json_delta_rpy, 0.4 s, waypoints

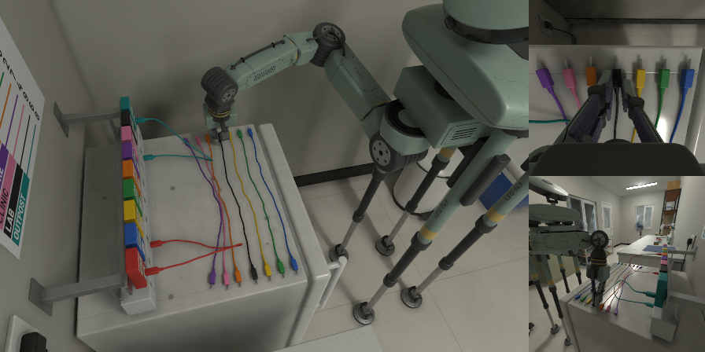R 653 -255 23, 0 -26 -97, -100 1 0, 11. Base. Camera 761 526 821, -20 -59 -78, -96 26 5

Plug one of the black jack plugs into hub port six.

{"arm": {"position": {"x": -1.9, "y": 4.7, "z": 43.2}, "rotation": {"roll": 0.1, "pitch": 0.0, "yaw": 22.0}, "grip": 0.00}, "base": {"forward": 0.0, "left": -0.1, "turn_left": 0.0}}
